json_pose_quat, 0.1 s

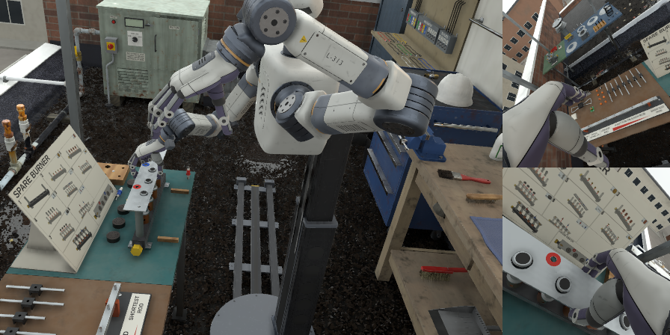R 473 -73 1011, 1 0 -100, 99 -13 1, 62, tips 15 7 124, 24 85 126, 6 85 125, -10 43 56, -22 42 51. L 348 534 1495, 0 0 -100, -100 0 0, 96, tips 15 12 123, 21 -106 124, 4 -106 125, -13 -107 122, -28 -104 102. Base. Camera 371 1211 1832, -16 -84 -52, -99 13 10
{"right": {"position": [0.473, -0.073, 1.011], "rotation": [0.003, 0.751, 0.660, 0.007], "gripper": 0.062, "thumb": [0.015, 0.007, 0.124], "index": [0.024, 0.085, 0.126], "middle": [0.006, 0.085, 0.125], "ring": [-0.010, 0.043, 0.056], "little": [-0.022, 0.042, 0.051]}, "left": {"position": [0.348, 0.534, 1.495], "rotation": [0.000, 0.707, -0.707, 0.000], "gripper": 0.096, "thumb": [0.015, 0.012, 0.123], "index": [0.021, -0.106, 0.124], "middle": [0.004, -0.106, 0.125], "ring": [-0.013, -0.107, 0.122], "little": [-0.028, -0.104, 0.102]}, "base": [0.000, 0.000, 0.000]}

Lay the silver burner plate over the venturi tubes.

{"right": {"position": [0.473, -0.073, 1.009], "gripper": 0.047, "thumb": [0.017, 0.039, 0.120], "index": [0.023, 0.069, 0.124], "middle": [0.006, 0.069, 0.122], "ring": [-0.010, 0.044, 0.055], "little": [-0.021, 0.041, 0.052]}}
